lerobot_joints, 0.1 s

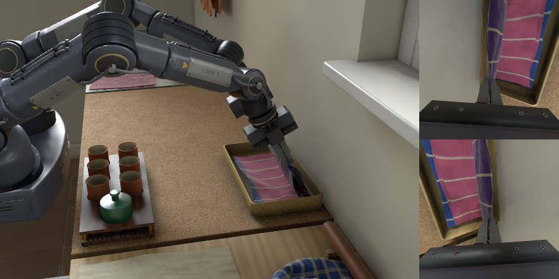R joints 9 54 16 65 -49 40 -66, 712 -226 120, 46 0 -89, 89 1 46, 2. L joints -22 71 5 47 -45 50 -46, 711 -40 121, 47 0 -88, -88 0 -47, 2. Torso joints 523. Base. Camera 366 -1169 676, 15 88 -45, 98 -18 -1
{"right_j1.pos": 9.1, "right_j2.pos": 54.5, "right_j3.pos": 16.3, "right_j4.pos": 65.3, "right_j5.pos": -49.1, "right_j6.pos": 40.4, "right_j7.pos": -65.6, "right_grip.pos": 2, "left_j1.pos": -22.1, "left_j2.pos": 71.4, "left_j3.pos": 5.2, "left_j4.pos": 47.1, "left_j5.pos": -45.0, "left_j6.pos": 49.8, "left_j7.pos": -45.7, "left_grip.pos": 2, "t1.pos": 522.9, "forward.pos": 0.0, "left.pos": 0.0, "turn_left.pos": 0.0}

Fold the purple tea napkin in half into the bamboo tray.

{"right_j1.pos": 9.2, "right_j2.pos": 54.9, "right_j3.pos": 16.4, "right_j4.pos": 65.5, "right_j5.pos": -48.3, "right_j6.pos": 42.4, "right_j7.pos": -66.2, "right_grip.pos": 4, "left_j1.pos": -21.5, "left_j2.pos": 72.0, "left_j3.pos": 6.4, "left_j4.pos": 46.6, "left_j5.pos": -43.5, "left_j6.pos": 52.1, "left_j7.pos": -47.1, "left_grip.pos": 4, "t1.pos": 522.9, "forward.pos": 0.0, "left.pos": 0.2, "turn_left.pos": 0.0}
